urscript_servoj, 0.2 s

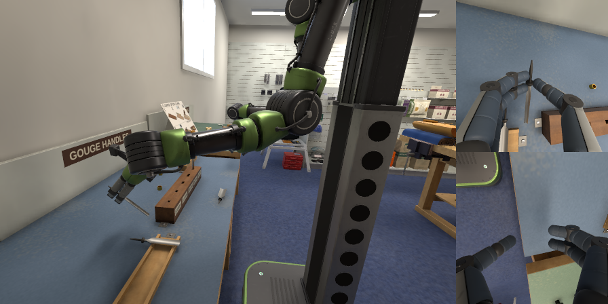R joints 26 -14 101 -15 -111 -30, 321 -356 847, 22 -2 -97, 97 3 22, 47, tips 0 -33 132, 12 32 133, -12 32 133. L joints 26 9 74 64 -85 38, 603 299 907, 64 -20 -74, -9 -98 19, 5, tips 0 10 145, 12 -12 147, -12 -12 146. Torso joints 764. Base. Camera 272 802 1185, 8 -96 -28, -99 -10 4
servoj([0.4610, -0.2382, 1.7653, -0.2549, -1.9297, -0.5195]) # right
rq_move(159) # right
set_thumb([0.000, -0.033, 0.132]) # right
set_index([0.012, 0.032, 0.133]) # right
set_middle([-0.012, 0.032, 0.133]) # right
servoj([0.4621, 0.1578, 1.2843, 1.1108, -1.4774, 0.6717]) # left
rq_move(245) # left
set_thumb([0.000, 0.010, 0.145]) # left
set_index([0.012, -0.012, 0.147]) # left
set_middle([-0.012, -0.012, 0.146]) # left
set_torso([0.764])
set_base([0.000, 0.000, 0.0000])

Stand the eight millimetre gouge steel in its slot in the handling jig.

servoj([0.2397, -0.2694, 1.7627, -0.1103, -1.9288, -0.2733]) # right
rq_move(170) # right
set_thumb([0.000, -0.031, 0.130]) # right
set_index([0.012, 0.029, 0.131]) # right
set_middle([-0.012, 0.029, 0.131]) # right
servoj([0.4336, 0.0531, 1.3615, 1.2425, -1.3545, 0.4806]) # left
rq_move(255) # left
set_thumb([0.000, 0.002, 0.142]) # left
set_index([0.012, -0.005, 0.144]) # left
set_middle([-0.012, -0.004, 0.143]) # left
set_base([0.000, 0.000, -0.0003])
